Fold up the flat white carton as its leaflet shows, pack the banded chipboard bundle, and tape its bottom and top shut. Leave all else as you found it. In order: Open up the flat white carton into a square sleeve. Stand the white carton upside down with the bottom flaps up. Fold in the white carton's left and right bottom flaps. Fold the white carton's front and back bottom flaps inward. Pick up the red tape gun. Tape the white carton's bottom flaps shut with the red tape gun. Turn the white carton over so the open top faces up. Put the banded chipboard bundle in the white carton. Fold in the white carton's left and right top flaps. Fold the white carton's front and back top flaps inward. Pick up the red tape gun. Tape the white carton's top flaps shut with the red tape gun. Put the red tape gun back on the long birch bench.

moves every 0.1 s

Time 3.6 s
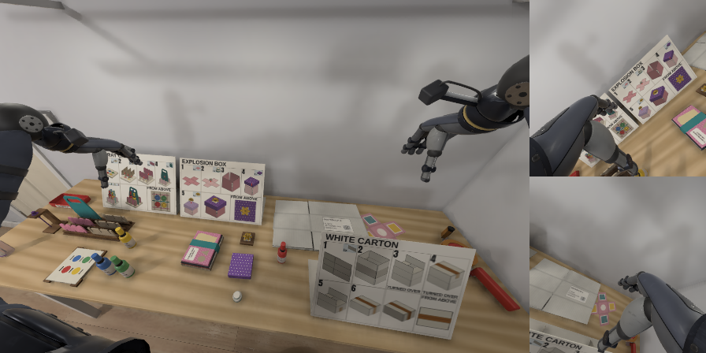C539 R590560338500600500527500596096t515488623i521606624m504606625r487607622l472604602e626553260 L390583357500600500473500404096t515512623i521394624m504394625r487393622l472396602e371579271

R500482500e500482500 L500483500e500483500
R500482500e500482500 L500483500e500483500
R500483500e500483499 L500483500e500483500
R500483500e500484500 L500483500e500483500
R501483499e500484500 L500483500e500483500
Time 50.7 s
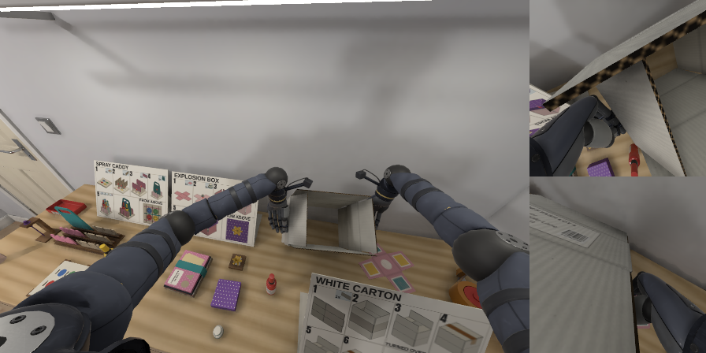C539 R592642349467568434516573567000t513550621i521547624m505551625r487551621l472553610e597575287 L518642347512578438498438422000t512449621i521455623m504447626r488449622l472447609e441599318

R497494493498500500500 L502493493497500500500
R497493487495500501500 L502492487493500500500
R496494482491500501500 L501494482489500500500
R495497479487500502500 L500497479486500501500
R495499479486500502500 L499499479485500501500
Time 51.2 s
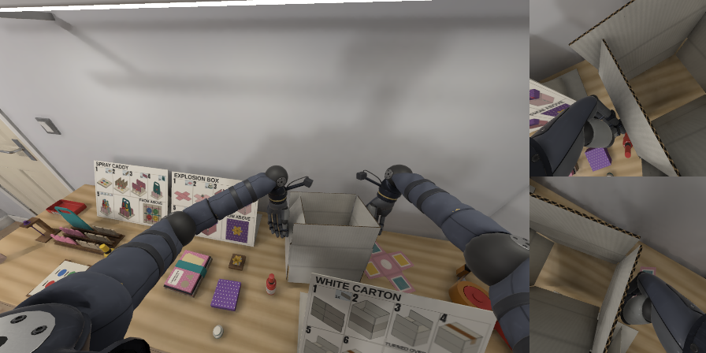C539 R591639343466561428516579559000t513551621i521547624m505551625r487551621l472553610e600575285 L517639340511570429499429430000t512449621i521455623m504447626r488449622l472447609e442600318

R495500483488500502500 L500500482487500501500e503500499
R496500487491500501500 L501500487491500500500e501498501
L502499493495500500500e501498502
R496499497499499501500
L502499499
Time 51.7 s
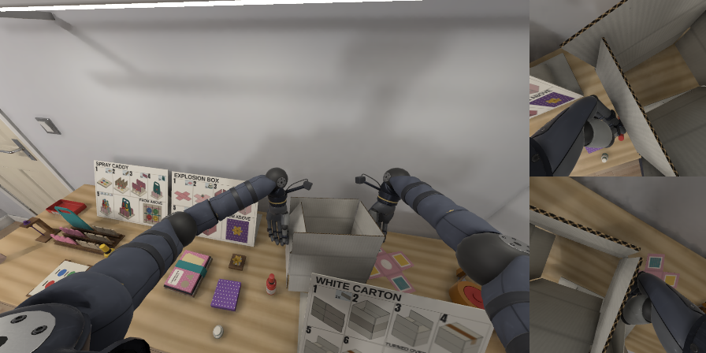C539 R590639336465549420515587546000t513551621i521547624m505551625r487551621l472553610e598576286 L517638333510557418501418443000t513449621i521455623m504447626r488449622l472447609e442600318

R497499500
hold
L502499500
R497495502502500500500 L502495502503500499500
R498491505505500500500 L502491504507500499500
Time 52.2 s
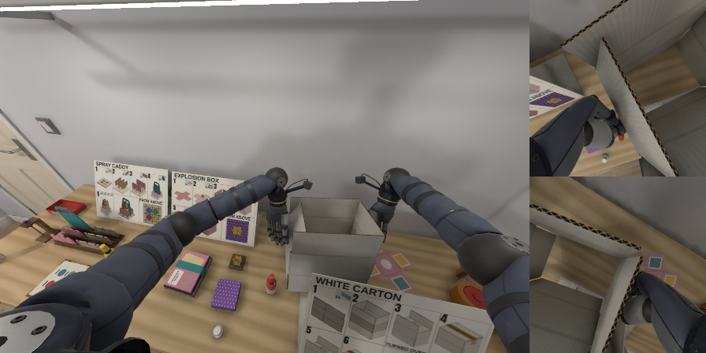C539 R590638336466549420515587547000t513551621i521547624m505551625r487551621l472553610e599576285 L517638333510558419500419442000t512449621i521455623m504447626r488449622l472447609e442600318

R498491509509500500500e513491493 L503490508511500498500
R498494512513500500500 L503493511514500498500
R499496514515500499500 L503496513516500498500
R499498515515500499500 L503498514517500498500
R499499516515500499500 L503498515517500498500
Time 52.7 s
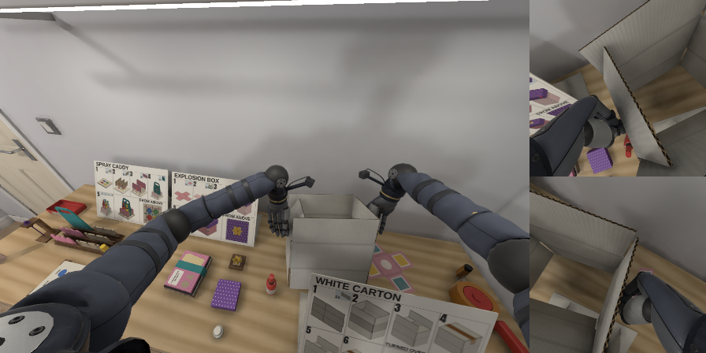C539 R591636342467565431516576563000t513551621i521547624m505551625r487551621l472553610e607573280 L518636339511574434498434425000t512449621i521455623m504447626r488449622l472447609e439598319

R499499515515500500500 L503499515516500498500
R499499512513500500500 L503500512513500499500
R498499509509500500500 L502500508510500499500
R498499505505500500500 L502500504
L501501501502499499500
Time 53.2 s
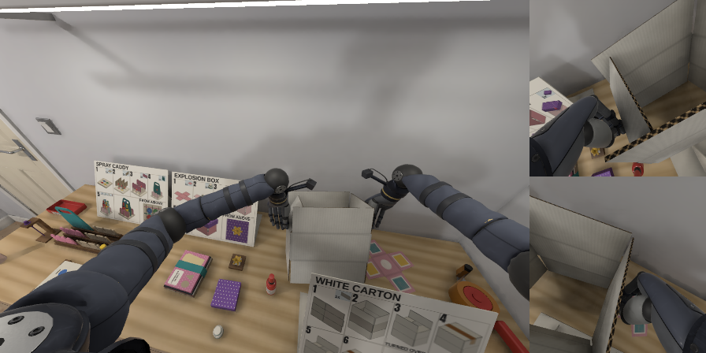C539 R591637349468578447517560578000t513551621i521547624m505551625r487551621l472553610e611573277 L518636346513587453497453412000t512449621i521456623m504447626r488449622l472447609e436597319

hold
hold
L502500500
R498499501 L502499500
R499497503 L502497503
R499494505501501500500 L502495507501501500500
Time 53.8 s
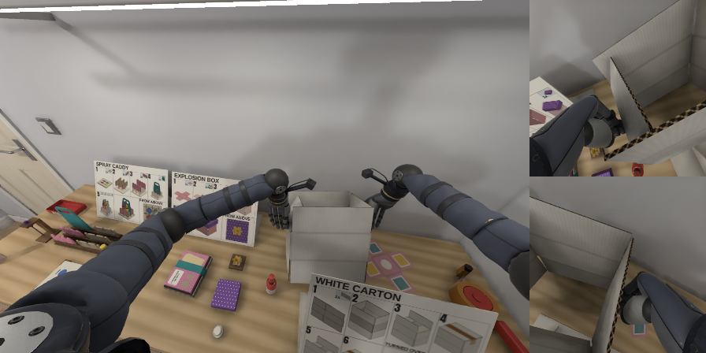C539 R591636350468579447517560578000t513551621i521547624m505551625r487551621l472553610e611573277 L518636347513588454497454411000t512449621i521456623m504447626r488449622l472447609e436597319

R498494506502503500500 L502495513502503500500
R498497507504505500500 L503497519503505499500
R499499507504506500500 L504499522504506499500
R499500506504505500500m500489494 L504499521504506499500
R499504505504503500500 L504502515504504499500
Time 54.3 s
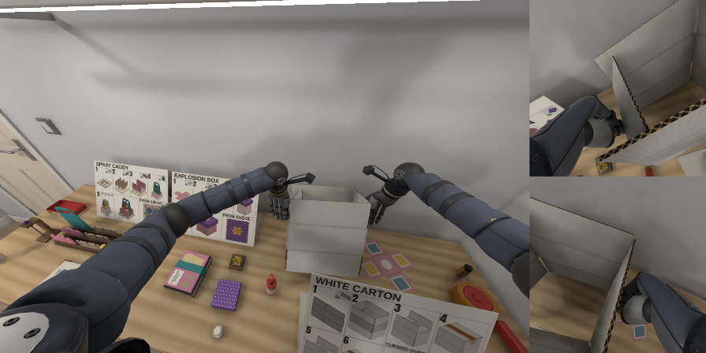C539 R592635353465582455525555580000t513551621i521547624m505551625r487551621l472553610e612573276 L519635357509590457490458410000t512449621i521456623m504447626r488449622l472447609e439594321

R498509501503502500500 L503505507504502499500
R496509493503501500500t506524485m501490495e509503490 L500507494504501498500
R494506485504500500500i498484492e517499481 L498507484504500498500
R493504480505500500500t506525485i498484492 L498506478504500499500
R493504478505500500500m501489495 L498505477504500499500
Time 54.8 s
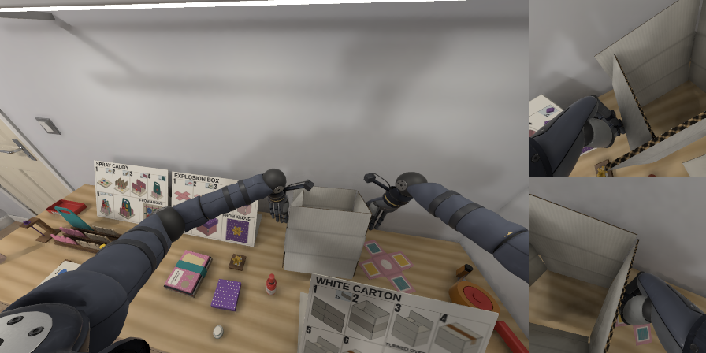C539 R591639349465585461527549583000t513551621i521547624m504551625r487551621l472553610e618574269 L518638354510593464487465407000t512449621i521456623m504447626r488449622l472447609e435597319

R493505478504500500500t506524486i498484492m501490495 L498506477505500499500e486506494
R493506479504500499500t506523486i498485492 L498507478505500499500
R492506479504500499500 L497508478504500498500
R492506480504500500500t506524486i498485492 L498508479503500498500
R493506483504499501500t506526484i497484491m500489494 L499507482503500499500
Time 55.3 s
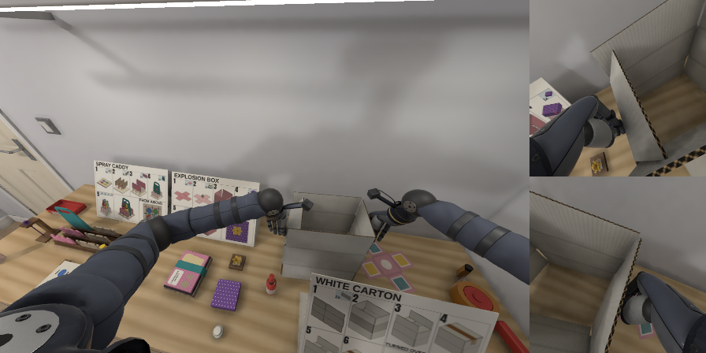C539 R589642338466589468528542586000t514551621i521547624m505551625r487551621l472553610e626574257 L516642342512595472487473405000t512449621i521456623m504447626r488449622l472447609e428601315

R494505485503499500500 L500507485503500499500
R495505487502500500500 L500507486502500499500
R494506488502500501500 L500506487502500499500
R494505490502500501500i497484492 L500505489502500499500
R494503492502499500500 L500505491
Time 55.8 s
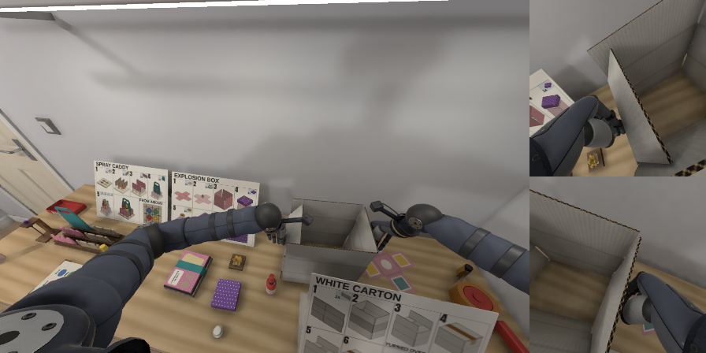C539 R588644332467590473528537588000t514550621i522547624m506552625r487551621l472553610e629575250 L514646336513596476487478403000t512449621i521456623m504447626r488449622l472447609e425604312

R495503495 L501504494
hold
hold
hold
R501503498502498500500 L499501499500499499500
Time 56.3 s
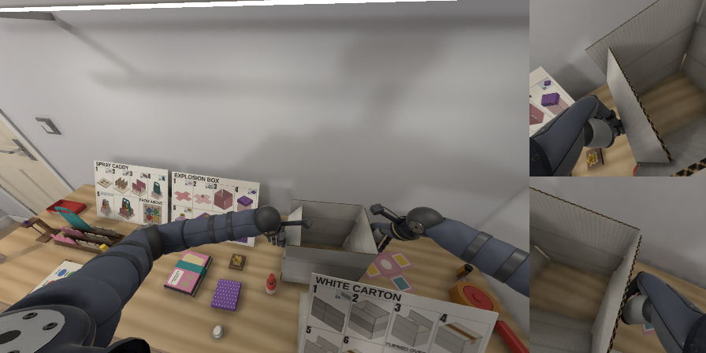C539 R588645330467591473528536589000t514550621i522547624m506552625r487551621l472553610e629575249 L514646335513596476487478403000t512449621i521456623m504447626r488449622l472447609e425605311

R504504499504497500500 L497500500500497498500
R507505507505497500500 L497501508500497499500
R508504516504498499500 L499501517500498499500
R505504520 L502502520
R500502519 L505502517500499500500
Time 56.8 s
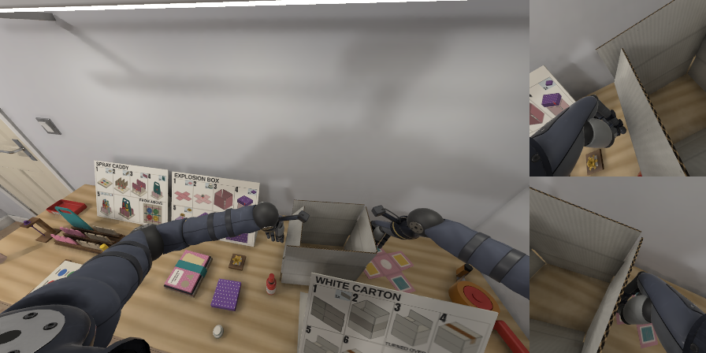C539 R590647336469592478524530592000t514550621i522547624m506552625r487551621l472553610e628577251 L514647340516596477490478403000t512449621i521455623m504447626r488449622l472447609e424605312

R496497512 L507498510
R494493506 L508493504
R497490510501498500500e497494509 L506490505500499500500
R500490518501497501500 L506490509500497499500
R501495526500496501500 L507494514500496499500e509494506
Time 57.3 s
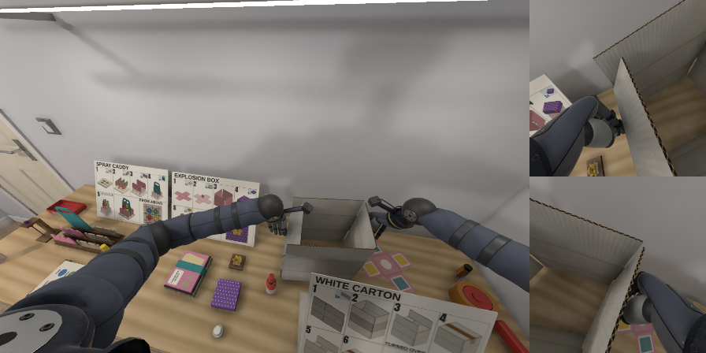C539 R590644343469593478523530593000t514550621i522547624m506552625r487551621l472553610e626576257 L517644346516596477493478403000t512449621i521456623m504447626r488449622l472447609e428603314

R502501529500495500500 L507500517500496500500
R501505524 L507505516
R499508516 L505509513
R498508509 L503508508
R497507506 L503505505
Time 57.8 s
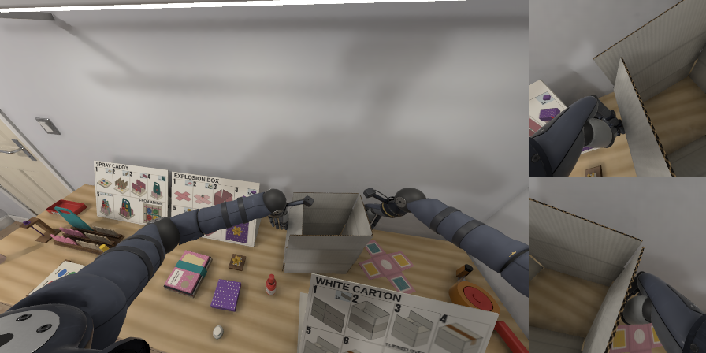C539 R592647353471593476519530593000t514550621i521547624m506552625r487551621l472553610e619578265 L518647353516596478496478403000t512449621i521456623m504447626r488449622l472447609e432602315

L503503502
L502503501
hold
hold
R501499499501497500500 L498499499501500499500
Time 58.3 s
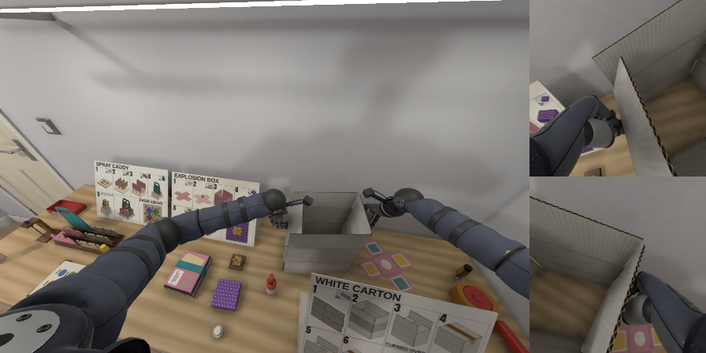C539 R592648354471593476519530594000t514550621i521547624m506552625r487551621l472553610e619579266 L519648354517596478496478402000t512449621i521456623m504447626r488449622l472447609e432603315

R506496498502495498500 L492496499502502498500
R512490496504492496500 L486491500503504498500
R514484494506489495500 L484485500504506499500
R509477492507488495500 L489477499506508502500
R502471491508488494500 L496471499508510504500
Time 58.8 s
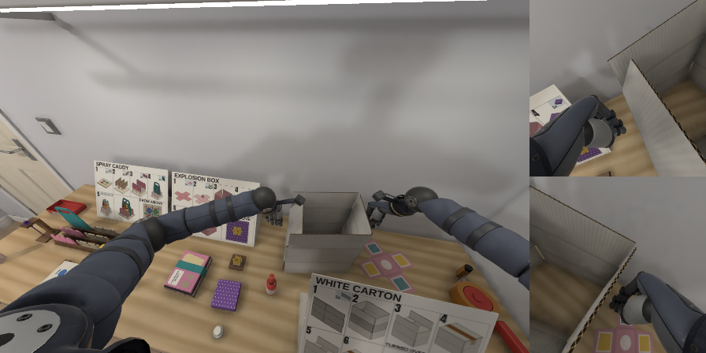C539 R597642353479596479507522597000t514550621i522547624m506552625r487551621l472553610e623576260 L513643354517597482489484402000t512449621i521455623m504447626r488449622l472447609e425600315

R499468491509488493500 L501468499508512505500
R499468491510488493500 L502468499507512506500e500481512
R498468491509488494500e512485483 L501468499507512506500e501480512
R498469491508488494500 L501469498508512506500e501482509
R498474493507490495500 L501474499506509505500
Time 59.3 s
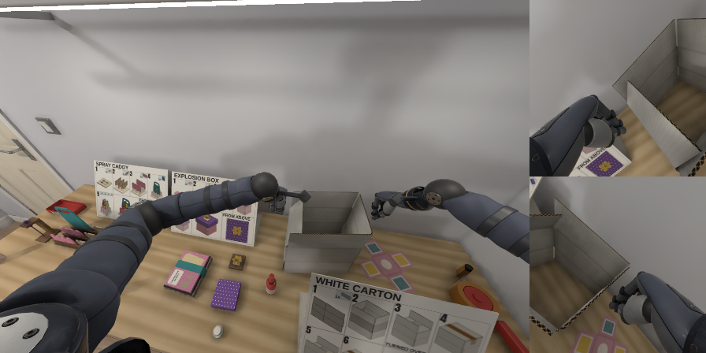C539 R597625348495600494486506599000t514550621i522547624m506552625r487551621l472553610e630568251 L513625354504600494469496405000t512449621i521455623m504447626r488449622l472447609e424590320

R498482494505493496500 L501482499504506503500
R499491497 L501491499502504501500
L500497500
R500500501500500500500 L500500501500500500500
hold
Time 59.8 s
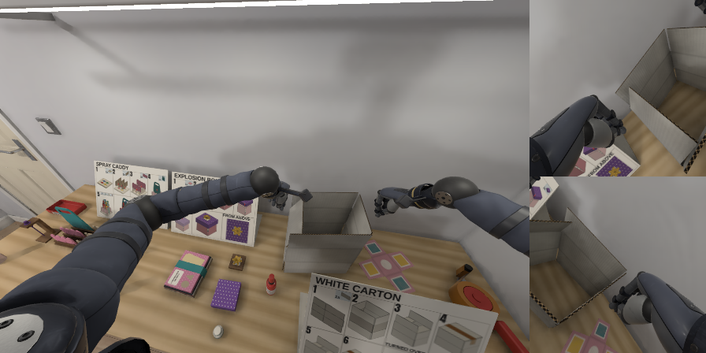C539 R597619347500600500478500597000t514550621i522547624m506552625r487551621l472553610e631567249 L513619354500600500461500408000t512449621i521455623m504447626r488449622l472447609e424588321

R500501500500499500500 L501501499
R501506501500496500500 L506503498500504500500
R502510502500493500500 L512507497500508500500
R503514504500491500500 L519511497500511500500
R501515505500490500500 L524512497500513500500
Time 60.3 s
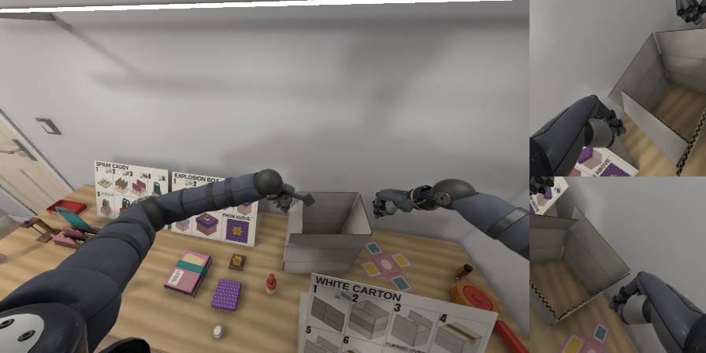C539 R597622348500600500470500596000t514550621i522547624m506552625r487551621l472553610e631569250 L517621353500600500454500411000t512449621i521455623m504447626r488449622l472447609e427589322

R497509503500492500500 L525510497500512500500
R492501502 L523508497500509500500
R489498500500499500500 L522507497501508499500
R487497500500498500500 L521509498501509499500
R486497500500496500500 L519512499501509499500
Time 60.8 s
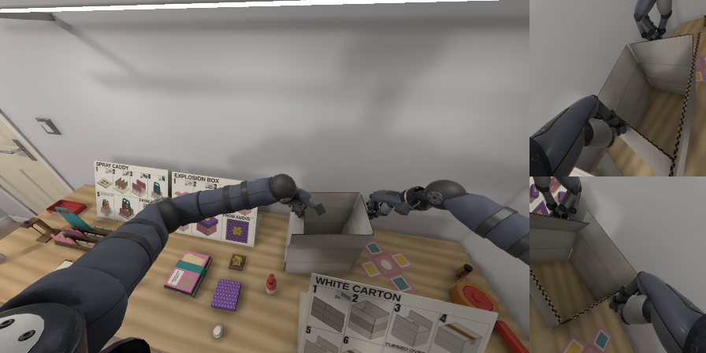C539 R594625349500600500461500592000t514550621i522547624m506552625r487551621l472553610e629570252 L530626352500600500437500422000t512449621i521456623m504447626r488449622l472447609e435591322

R485499501500495500500 L517514498501510499500
R482501501500494501500 L514515498501509498500e505504499
R479503501500492501500 L511515499501507498500e503503499
R477505502500491500500 L508514499502506498500
R476507502500491500500 L506514499502505498500
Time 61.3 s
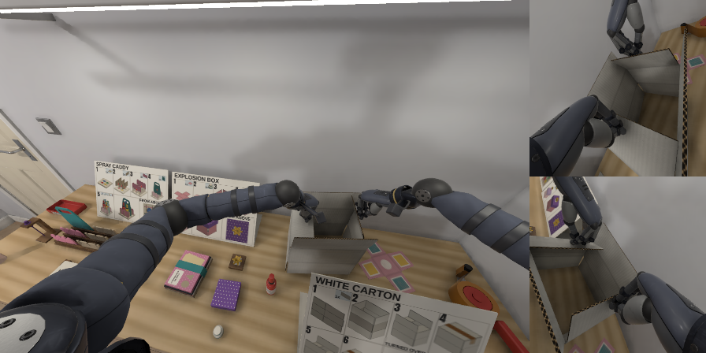C539 R584625349500600500449500586000t514550621i521546624m506552625r487551621l472553610e627571256 L538633352503600503425504434000t512449621i520457622m504447626r488449622l472447609e438593322

R477510501501490501500 L504513499501504498500
R480514501501490501500 L503514498501504499500
R483517501502490502500 L503516498501504499500
R484520501502490502500 L502517499500505499500
R488522502503490503500 L502516499500505499500
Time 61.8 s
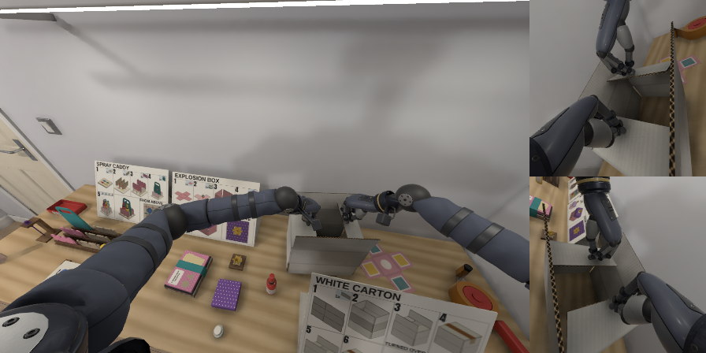C539 R574632350498600503434497575000t514550621i521546624m506552625r487551621l472553610e624576260 L540637352506600505420508441000t512449621i521456623m504448625r488449622l472447609e438595321

R492524501503489503500e495513502 L500516499500504499500
R495525500503490503500e495513501 L499517499501504498500
R498525500503492504500 L499519499501504498500
R500521500503494503500 L499515500
R501516500502496502500 L499511500500501499500
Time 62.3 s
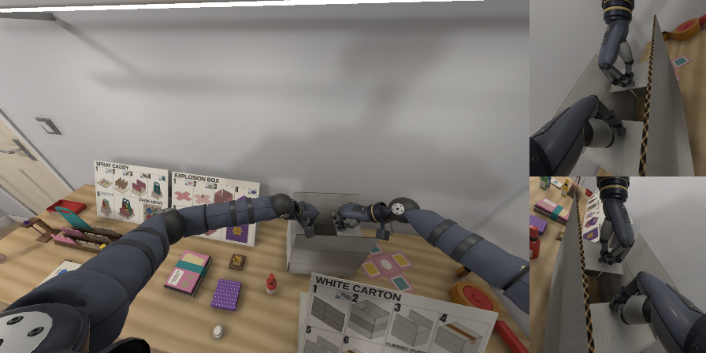C539 R571643350491599508423489563000t514550621i522547624m506551625r487551621l472553610e621584260 L540644351510599507416512447000t512449621i521456623m504447625r488449622l472447609e436598319

R501509500
R500505500500499501500
hold
R501502500
R502500500499500499500 L498500500
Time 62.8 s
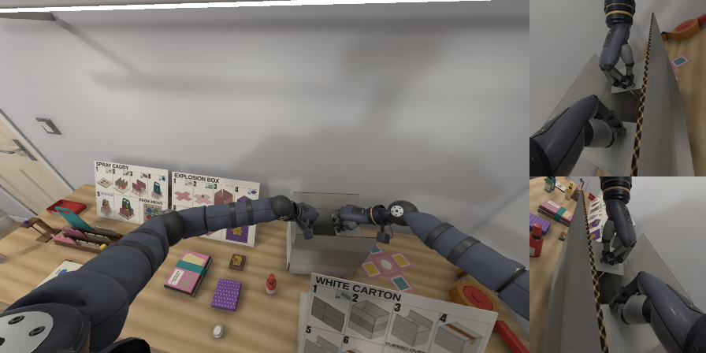C539 R571645350490599509422487561000t514550621i522547624m506552625r487551621l472553610e620586260 L540645351511599507416513448000t512449621i521456623m504447626r488449622l472447609e436599318

R504491500498501498500 L496491501499500501500
R506478500497503497500 L494479501498500503500
R508462500496505495500 L492463502496500506500
R508453499495506494500e508469504 L493453502496501507500
R507454498496507495500e508470501 L499455504497505505500
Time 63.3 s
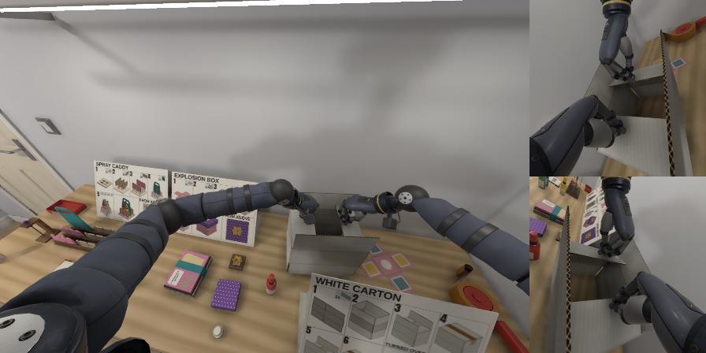C539 R574631349497600503425496566000t514551621i522547624m506552625r487551621l472553610e623576260 L537631352504600503415504448000t512449621i521456623m504447626r488449622l472447609e435590323

R505461497497509497500 L507463505497509504500
R502470495498510499500 L513471507498514503500
R501475494499510500500 L518477508500517501500
R500477494500511500500 L520480508500518500500
R499478494500511500500 L520481508500518499500
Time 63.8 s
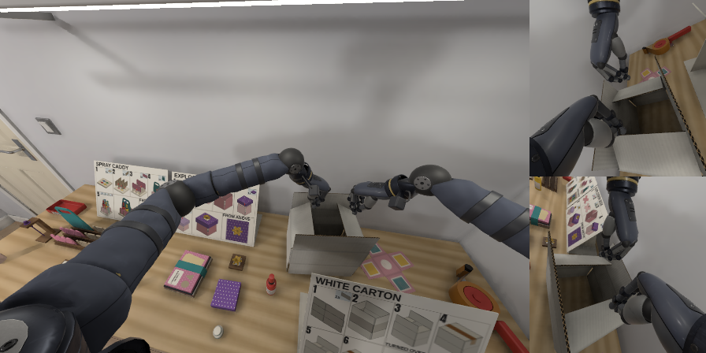C539 R576615347500600500437500578000t514551621i522547624m506552625r487551621l472553610e627567257 L543617355500600500405500468000t512449621i521456623m504447626r488449622l472447609e445580327

R498483494500508500500 L516485506500515499500
R499488496500506500500 L512490505500510500500
R499493498 L506495503500505500500
L502498501
hold
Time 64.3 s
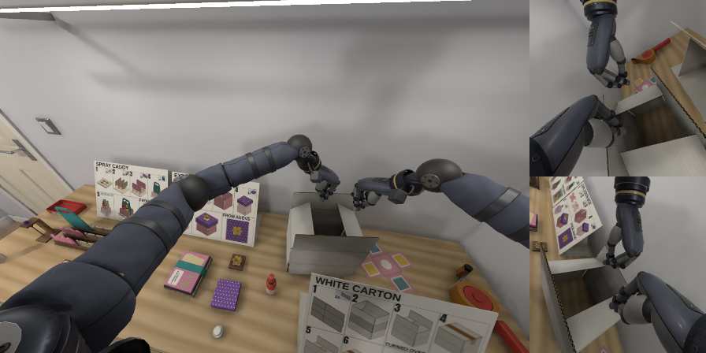C539 R575608345500600500447500585000t514551621i522547624m506552625r487551621l472553610e628564256 L549611357500600500401500488000t512449621i521456623m504447626r488449622l472447609e453577328

hold
Lt506481489i499508496m501512494
Lt502499500i501482504m500497499r499495501l500499500
Lt502536507i504451503m499464502r497473504l497490502
Lt500572497i502424490m499437492r498444497l491464499
